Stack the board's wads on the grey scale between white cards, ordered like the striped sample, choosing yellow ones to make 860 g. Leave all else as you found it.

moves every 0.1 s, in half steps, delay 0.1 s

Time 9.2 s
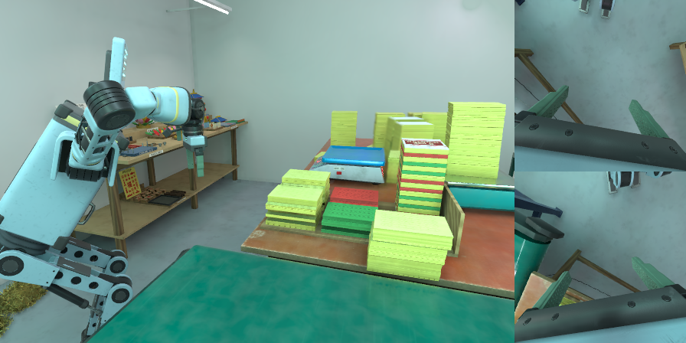C515 R444570519500600500455500589110e408507451 L407565636500600500456500590110e344526678

hold
R500496500 L500496500
R500488500e498488500 L500486500e508510502
R498476500e496474500 L500476500e510510502
R498466500e494464500 L498466500e508498500
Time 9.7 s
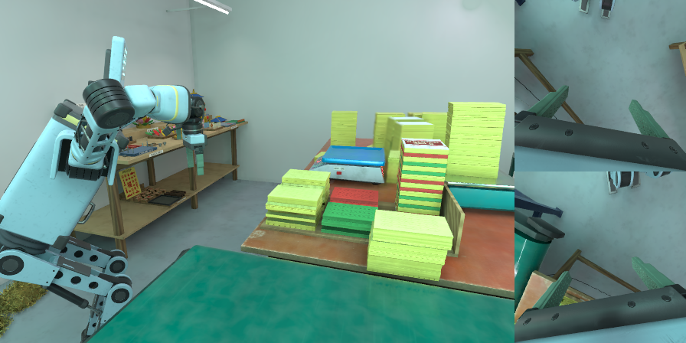C515 R444568519500600500455500589110e407506451 L407562636500600500456500590110e345527678

R500456500e494460502 L498456500e508488498
R500450500500500498500e492458502 L500450498e508482494
R500456500e494460502 L500458498e506480494
R500462500e496462502 L500462500500500498500e504478496
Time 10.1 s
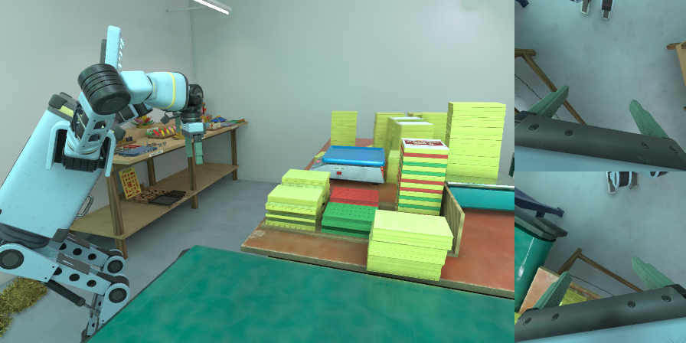C515 R443558519501600500455500589110e406498451 L406552636500600500456500590110e346525677

R502464500e498462502 L500464502e502476496
R500462500e496460502 L500462500e502474496
R500460500e496460502 L500460500e504470494
R500462500e496460502 L500462500e504470494
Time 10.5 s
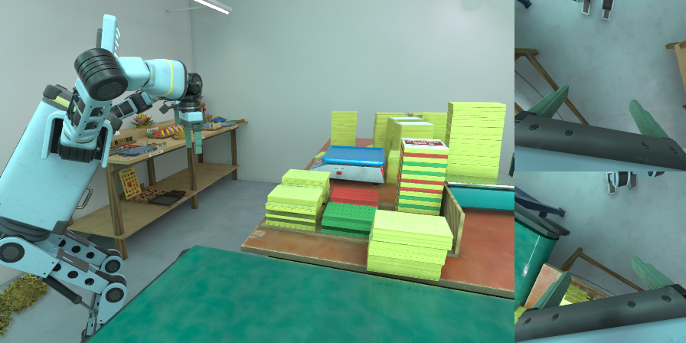C515 R443549519501600500455501589110e405489452 L406544636501600500456500590110e347519676

R500460500e496460502 L500462500e504470494
R500460500e496460500 L500460500e502468494
R500460500e496458500 L500460500e502466494
R500456500e494456502 L500456500e502466492
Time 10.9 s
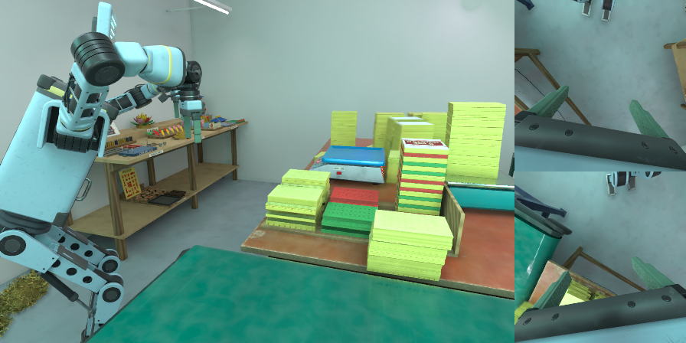C515 R443540519501600500455500589110e404480452 L406535636501600500456500590110e347513675

R500460500e494458502 L500458500e500466494
R500464500e496460500 L500464500e500468494
R500462500e496458500 L500462500502500500500e500466494
R500460500e494456502 L500460500e500464492
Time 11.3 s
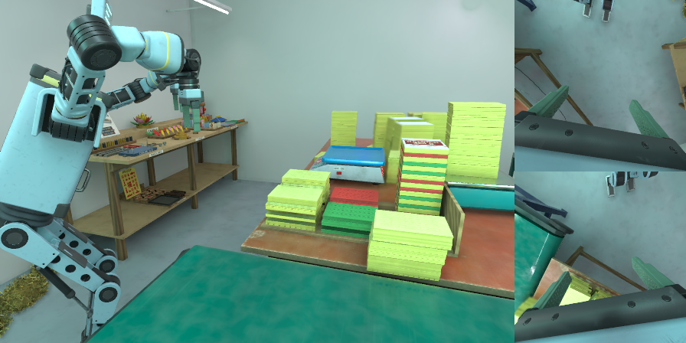C515 R443532519501600500455500589110e403471453 L406527636501600500456500590110e347505674

R500462498e494456502 L500462500e498466492
R500464500e496458502 L500466500e498470492
R502472500e500458504 L502474500e496472492
R502484500e502464504 L502486500498500502500e496480494
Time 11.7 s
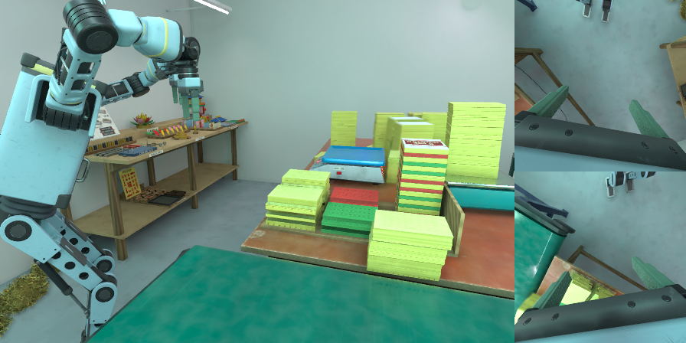C515 R443524519501600500455500589110e402461453 L406518636501600501456499590110e347498672

R502496500500500502500 L502496500e496494498
R500504500 L502504502e504506498
Le502504500
hold
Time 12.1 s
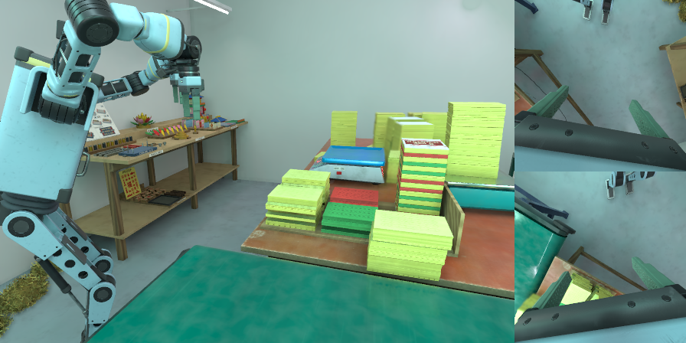C515 R444523519500600500455500589110e403457454 L407518637500600500456500590110e347496671

hold
hold
hold
R504500502500498498500
R506500502502496496500
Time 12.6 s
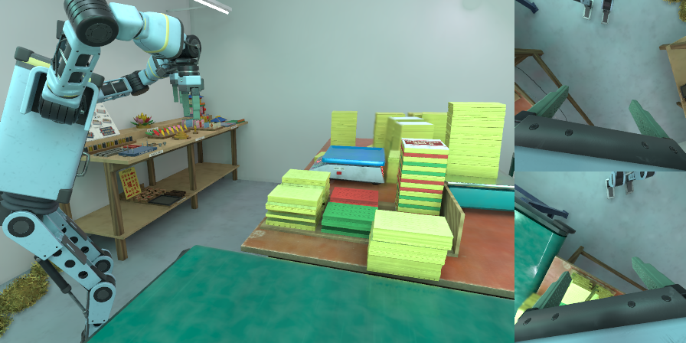C515 R444522519500600500455500589110e403457454 L407517636500600500456500590110e347496671

R508498502504494496500e496500496
R510498502506492494500e492498494
R514498504508490490500e492498492
R518498504508486488500e492498490
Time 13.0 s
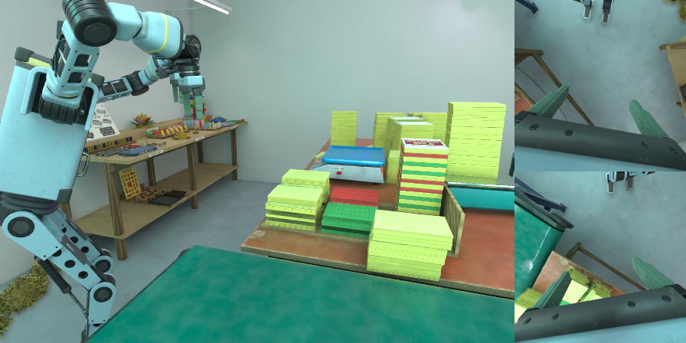C515 R445523520503600503451499587110e402457453 L407517636500600500456500590110e347496671

R520498506508484488500e492500492
R524498506510482486500e490500490 L500502500
R526494507512480482500e488500486
R528490509512478478500e486500484
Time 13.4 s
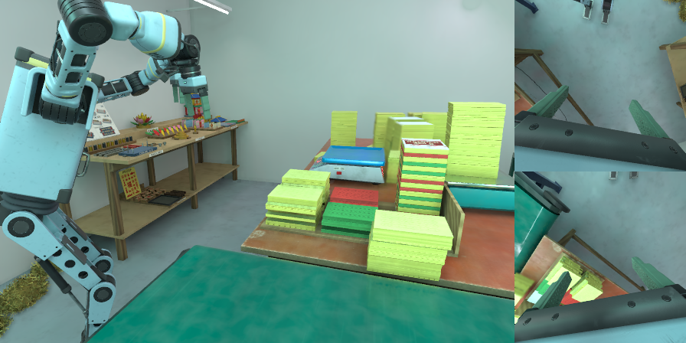C515 R451522521513598512439498579110e401457452 L407517636500600500456500590110e347496671

R528492509510474478500e488502486
R530490511511472474500e486502484
R532484511511472472500e484502482
R534480511511468468500e484504482
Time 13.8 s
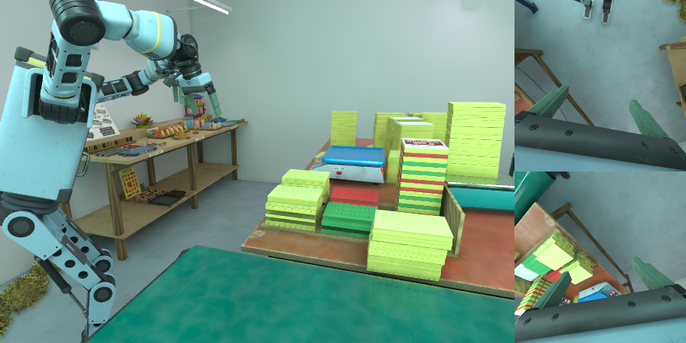C515 R457520523527593524425505565110e398457448 L407517636500600500456500590110e347496671

R534478511511466464500e482504480
R532474511509466462500e482504478
R530470511509464460500e482506478
R528466513507462456500e480508478
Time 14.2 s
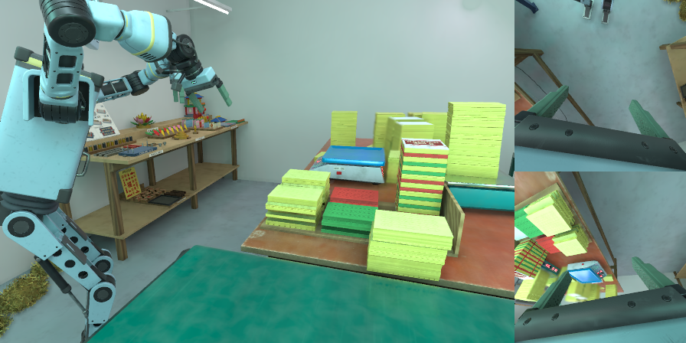C515 R464514526543581540414523545110e394458444 L407517636500600500456500590110e347496671

R524462512505462452500e480510478
R522454512505462448500e481510476
R516450510503462442500e481510476
R510450510501464440500e481510476
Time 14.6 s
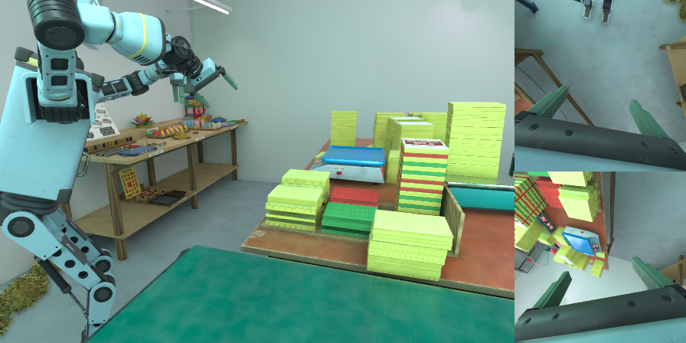C515 R469507528554563556417550524110e390460439 L407517636500600500456500590110e347496671

R504444510501464438500e480514478
R496440510501466434500e480516478
R490436508501470430500e481518476
R482432504504472426500e483520476
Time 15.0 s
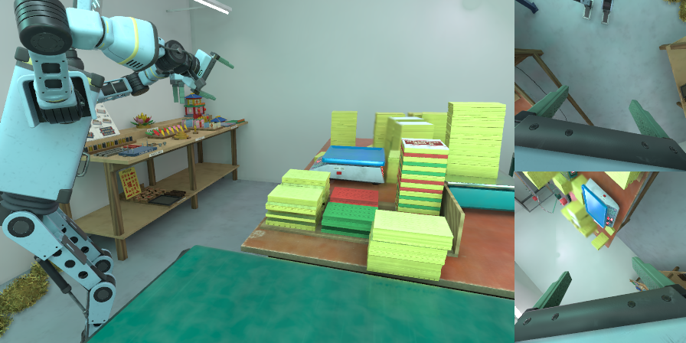C515 R470493530560531574451587504110e386463434 L407517636500600500456500590110e347496671

R476430498504474424500e483524474
R472426487506480420500e485530472
R464426481510482416500e489538470
R461426469514486414500e493552468
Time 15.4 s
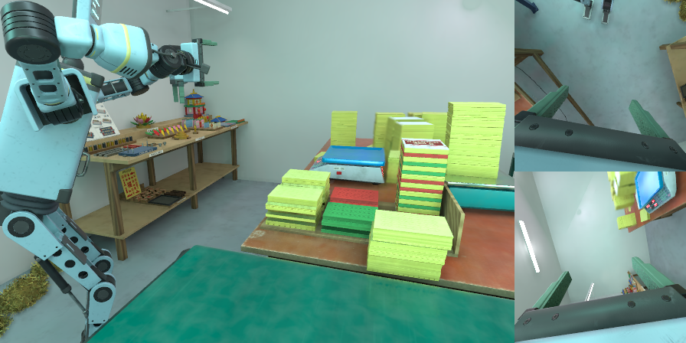C515 R465479529555499584500600501110e382468428 L407517636500600500456500590110e347496671

R463434455516490416500e501568468
R467448449520490422500e511580470
R477472452517490434500e522586478
R489498462513490448500e530590487
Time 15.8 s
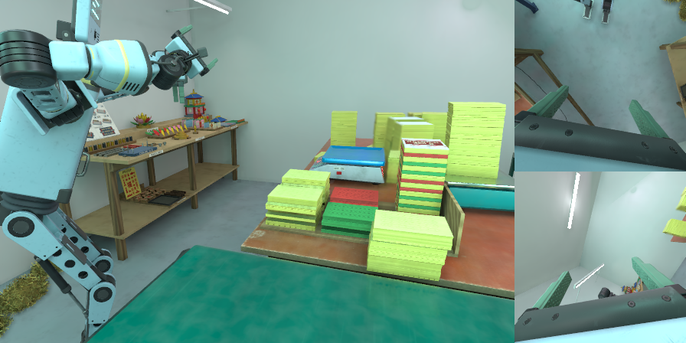C515 R456464519530456585563576516110e382482421 L407517636500600500456500590110e347496671

R497516474509490458500e536586497
R502530490505488464500e546582509
R504544504501486468500e552578515
R506556518495484472500 L500500500
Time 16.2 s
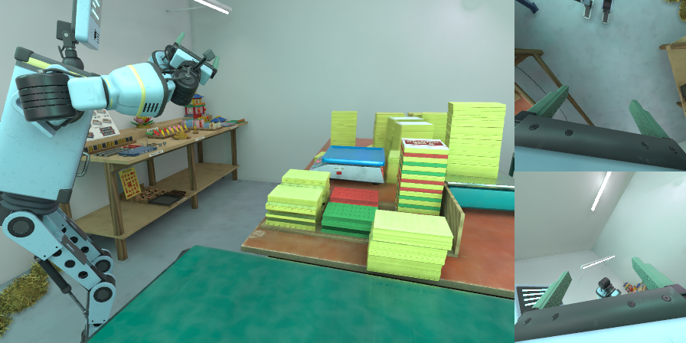C515 R455469514507445583582551526110e390501420 L407517636500600500456500590110e347496671

R505562534491482474500
R503568548486482476500e557554541
R501572558483480476500e557540547
R497574568479478476500
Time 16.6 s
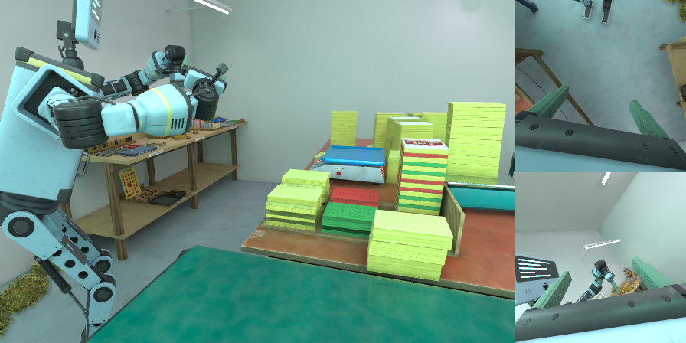C515 R456483522486453587586537534110e401515427 L407517636500600500456500590110e347496671

R494584576475478475500
R494584580471478475500e555524563
R492582582469478475500e553510565
R490580580467478475500e551502567
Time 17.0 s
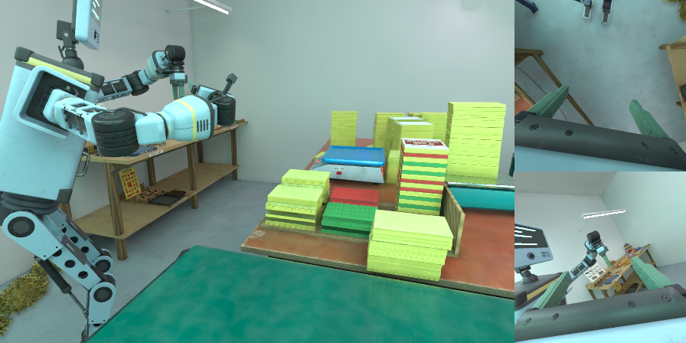C515 R456501538464475590586528543110e414523440 L407517636500600500456500590110e347496671

R492582578463480475500
R492580574461480473500
R495576566459482473500
R499572558457484473500
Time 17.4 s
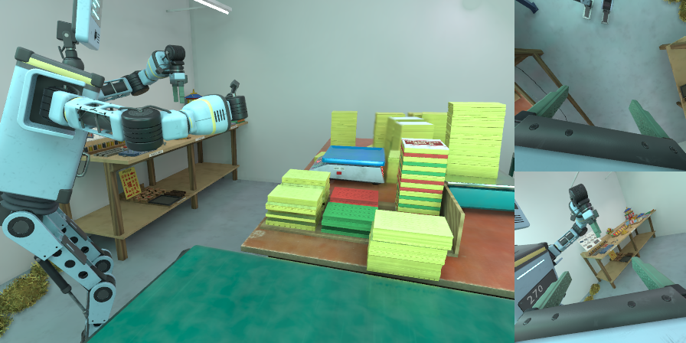C515 R454518555448508585584525549110e425523456 L407517636500600500456500590110e347496671

R503568552457484473500
R509562544459486473500
R513554536457488471500
R517546528459492471500
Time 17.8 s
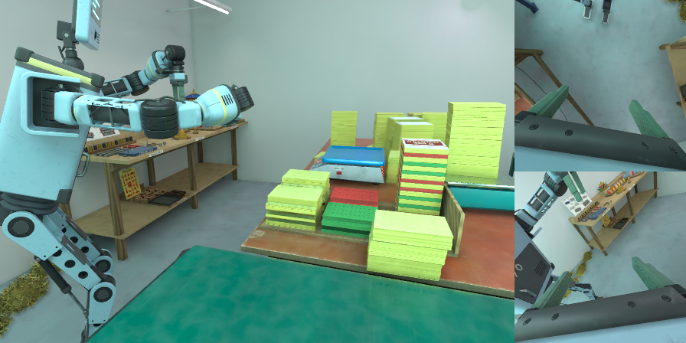C515 R455533566444545570583525550110e432518472 L407517636500600500456500590110e347496671

R522538522459494471500
R526532515461496471500
R530522511463496469500
R532514507463498471500
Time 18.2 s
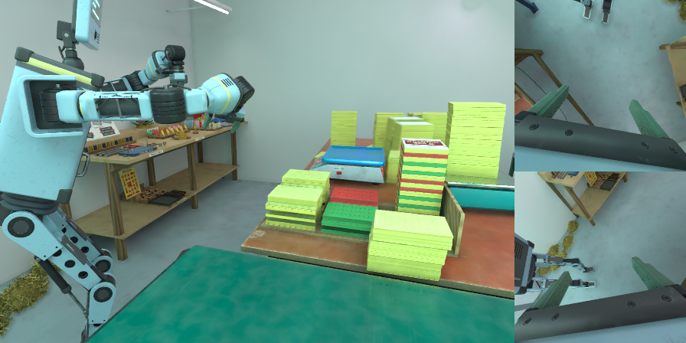C515 R460541571454575549586522547110e435510486 L407517636500600500456500590110e347496671

R532504503465500473500
R532500499469502473500
R532494497471504473500
R530488497473502475500
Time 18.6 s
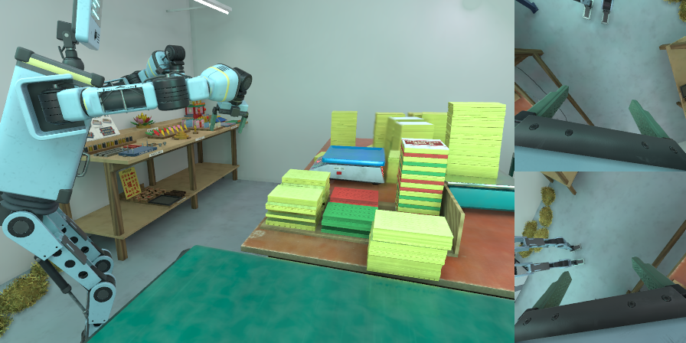C515 R467542571469591529589516543110e435502496 L407517636500600500456500590110e347496671

R530484497476504478500
R526484497478504480500
R524482494480504480500
R520482494484504484500
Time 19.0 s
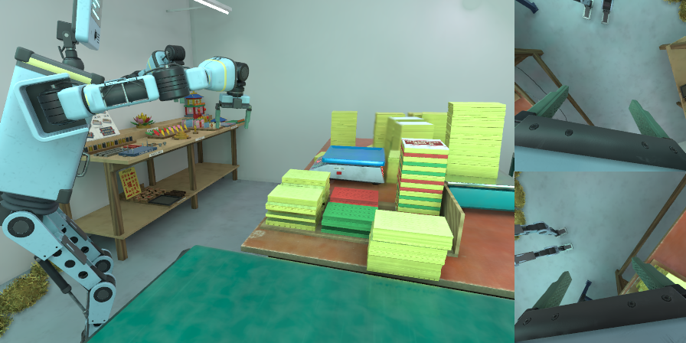C515 R474539570488599510592508537110e433495504 L407517636500600500456500590110e347496671

R518484494486504486500
R514486496488502488500
R510488498492502490500e498498510
R506492498494502494500
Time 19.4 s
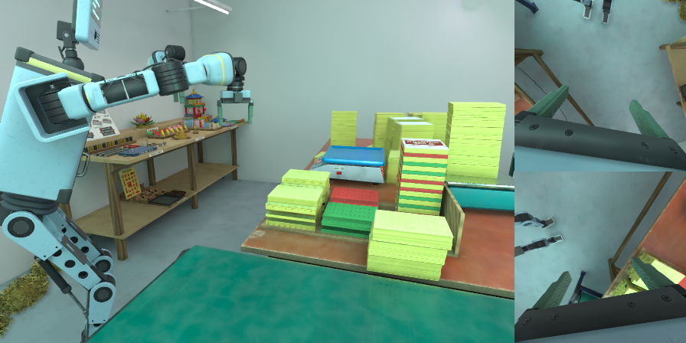C515 R477535569498600500594501535110e432491509 L407517636500600500456500590110e347496671

R504496498
hold
R502498500500500498500
R500500500
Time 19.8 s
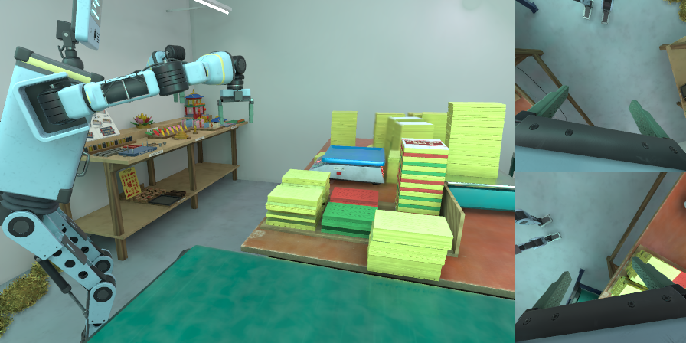C515 R478535569500600498594500534110e432491510 L407517636500600500456500590110e347496671

hold
R500500500500500500495 L502500500500498500495
R500500504 L512506496500486500500e502490496
R496500510500500500495 L524512492500474500491e510480488
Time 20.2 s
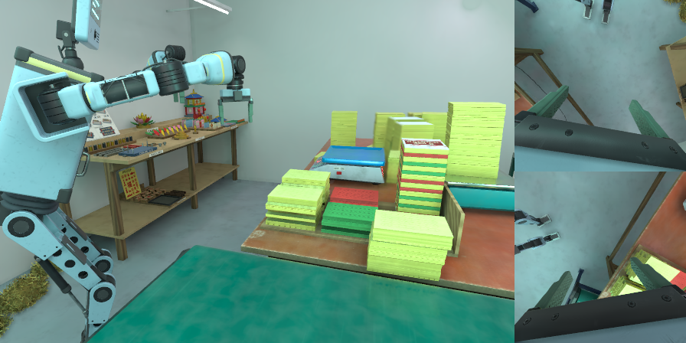C515 R478535569501600498594500534105e432491509 L407517636500600500454500589105e347496671

R496500512 L532514493502468500500e512478484
R496500512500500500496 L532514493502466500495e514478482
R496500512 L532514493500464500500e512476482
R496500512500500500495 L532516493500466500496e510476482
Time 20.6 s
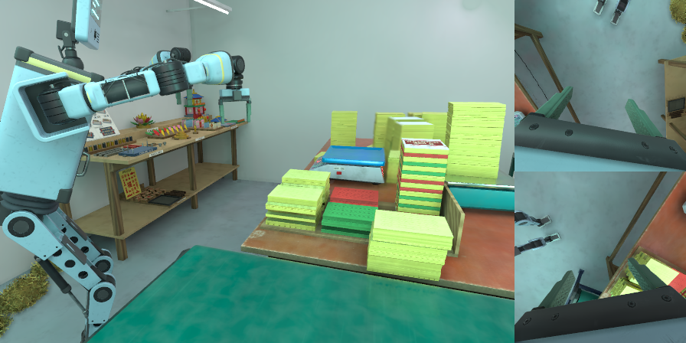C515 R477535571501600498594500534097e431491511 L414521635499600501433499575096e349491668

R496498512 L532512493500466498500e508474482
R494502512500500500496 L532516491500466498495e516482478
R496500512 L532512493500466498500e516486478
R496500512500500500495 L530514493500466500496
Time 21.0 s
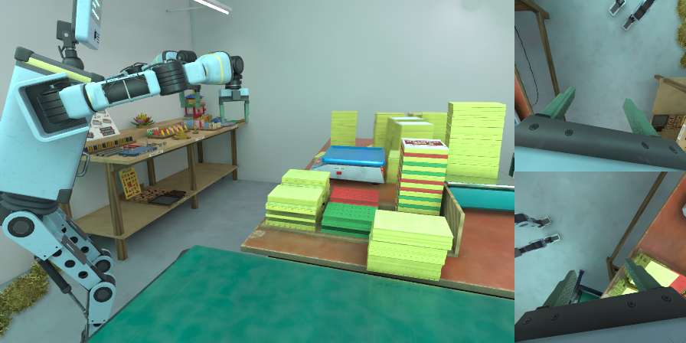C515 R476534574501600498594500534088e431491514 L421523633500600501416499555087e352486664

R496502512 L532516493500466500500
R498500512500500500496 L532514493502466500495
R496500512 L532514493502466498500
R496500510500500500495 L532514491500466498496
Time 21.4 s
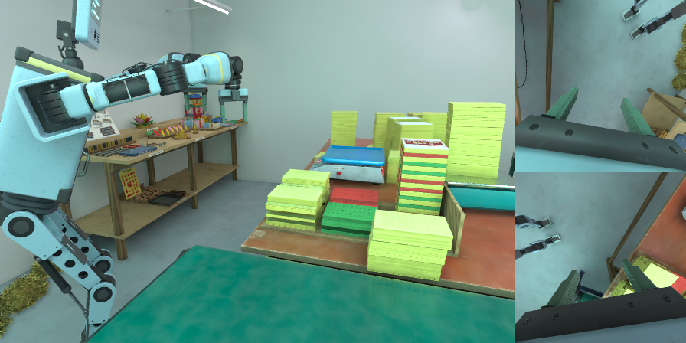C515 R475535577501600498594500534079e430491516 L428527631499600502405499530078e357486658

R496500510 L530514493500466500500
R496500512500500500496 L530514493500466500495
R496500512 L532516493502466500500
R496500512500500500495 L532514493502468498496
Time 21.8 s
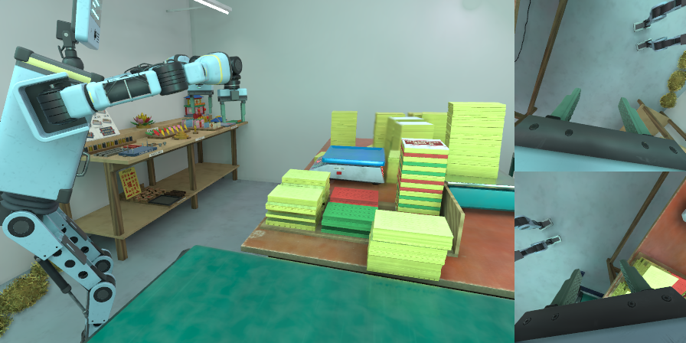C515 R474535579501600498594500534070e429491519 L435530629499600502400499504069e362488652

R496500512 L532514491500466498500
R496500512500500500496 L532514493500466498495
R496500512 L532514493500466500500
R496500512 L530514493502468500500
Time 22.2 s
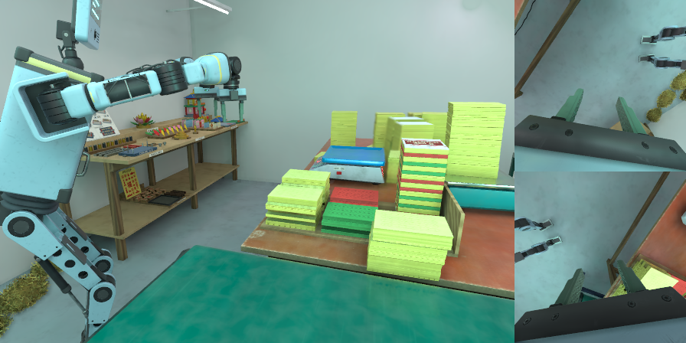C515 R474535582501600498594500534061e429491521 L442533628500600502402500478060e367489644

L518510494502480500500
hold
hold
L500498502500500498500
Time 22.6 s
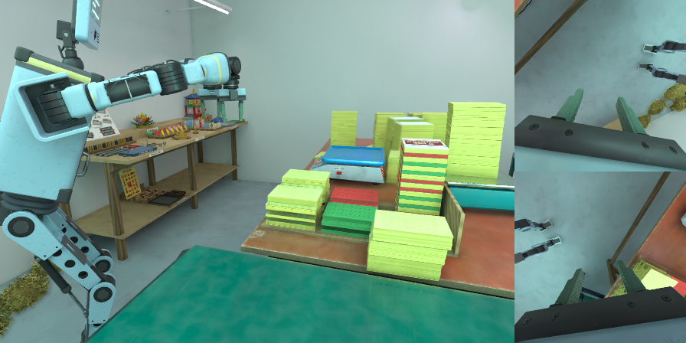C515 R473535583501600498594500534061e428491523 L445535627499600502406500466060e371491638

hold
R500500500
L500500498
B503500498
B508499495
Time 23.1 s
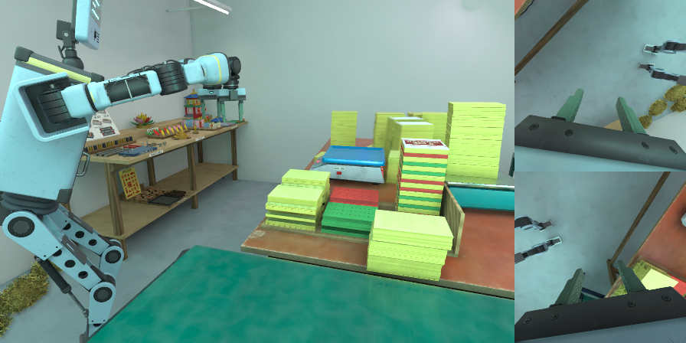C515 R473535583501600498594500534061e428491523 L445534627500600503406500466060e370491639

B515499491
B522498488
B529498484
B534497481
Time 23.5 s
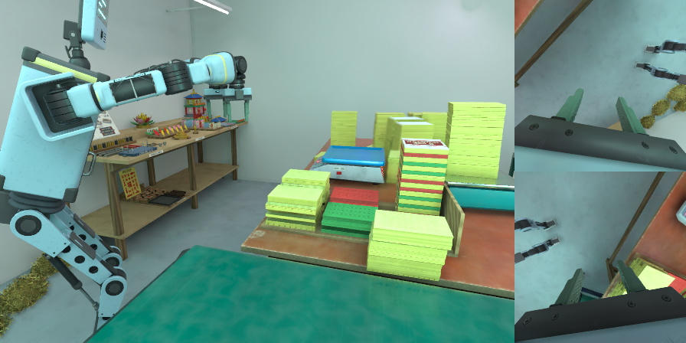C515 R481534581501600498595500531061e433491522 L455534625500600503405501469060e378491639

B540497477
B544496474
B550495471
B554495468
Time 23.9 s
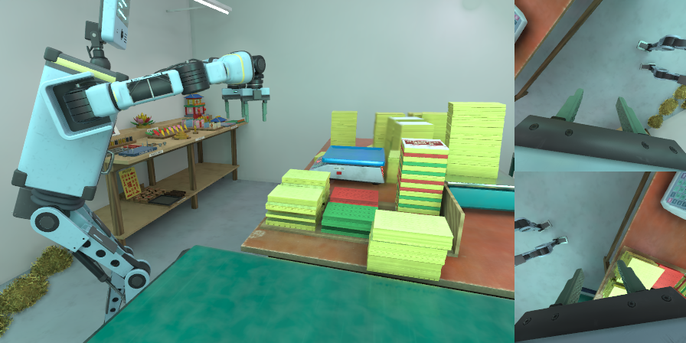C515 R500534575501600498597500524061e447491520 L477534621500600503403501476060e401491641

B559495466
B562494464
B565493463
B567493461
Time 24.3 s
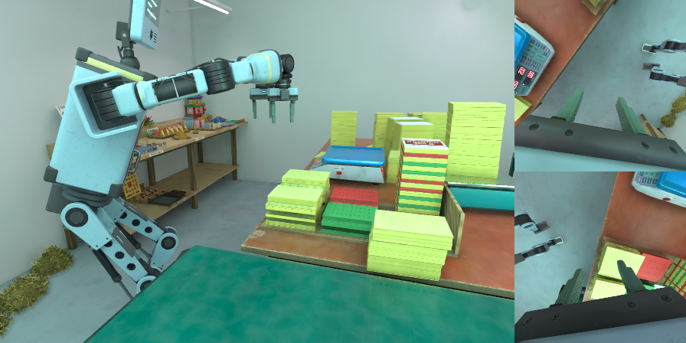C515 R527535564501600498599500513061e468491515 L509534612500600502401500487060e434491640

B569493460
B570493459
B572493458
B572493458
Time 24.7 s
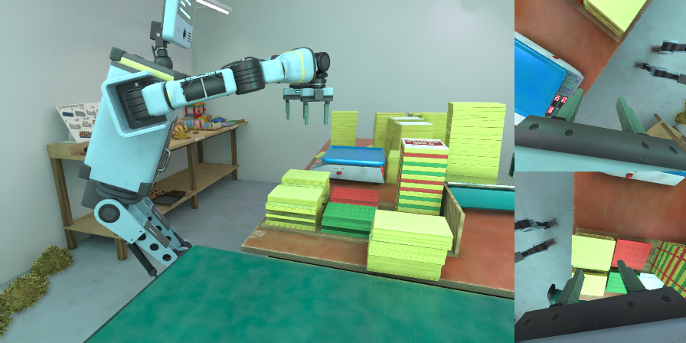C515 R557534547500600498600500501061e492491506 L545534597501600502400501499060e474491634

B570492459
B569492460
L496498498500500500500 B569493460
B566494462
